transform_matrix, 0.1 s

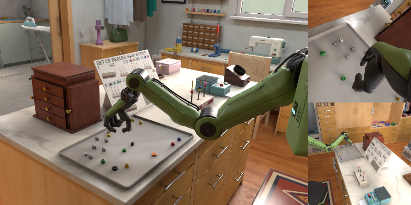R 649 -194 71, -21 1 -98, 97 -11 -21, 13, tips 17 28 107, 18 67 107, 6 44 74, -10 40 66. Base. Camera 334 673 551, 20 -91 -36, -97 -23 4
matrix: 0.110 0.972 -0.210 0.649 0.994 -0.111 0.006 -0.194 -0.017 -0.209 -0.978 0.071; gripper: 0.013; thumb: 0.017 0.028 0.107; index: 0.018 0.067 0.107; middle: 0.006 0.044 0.074; ring: -0.010 0.040 0.066
base: 0.000 0.000 0.000

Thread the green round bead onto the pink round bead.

matrix: -0.029 0.993 -0.118 0.661 0.999 0.030 0.010 -0.140 0.014 -0.118 -0.993 0.060; thumb: 0.018 0.027 0.107
